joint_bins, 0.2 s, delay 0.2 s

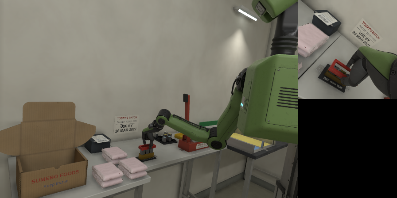R joints 9 27 101 -83 40, 509 -384 80, -4 -7 -100, 78 -63 2, 19, tips 15 22 124, 15 68 125, 6 45 64, -10 42 56. Torso joints 778. Base. Camera 289 670 491, 22 -97 -13, -97 -24 11

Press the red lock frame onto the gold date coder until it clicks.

128 127 126 130 128 10 128 128 128 128 128 128 128 128 128 128 128 128 128 128 128 128
